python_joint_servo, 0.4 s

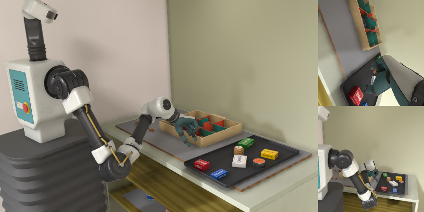R joints 1 28 124 7 -82 -11, 437 -381 108, 12 -47 -87, 97 24 1, 33, tips 15 13 124, 16 80 126, 6 43 74, -10 41 66, -21 39 60. Torso joints 428. Base. Camera -630 -1262 689, 68 68 -29, 69 -72 -6
arm.servo_j([0.019, 0.489, 2.173, 0.129, -1.429, -0.199])
arm.gripper.move(0.033)
arm.move_thumb(0.015, 0.013, 0.124)
arm.move_index(0.016, 0.080, 0.126)
arm.move_middle(0.006, 0.043, 0.074)
arm.move_ring(-0.010, 0.041, 0.066)
arm.move_little(-0.021, 0.039, 0.060)
torso.move(0.428)
base.move(0.000, 0.000, 0.000)

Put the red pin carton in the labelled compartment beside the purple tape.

arm.servo_j([-0.095, 0.723, 2.149, 0.129, -1.415, 0.161])
arm.move_middle(0.007, 0.044, 0.074)
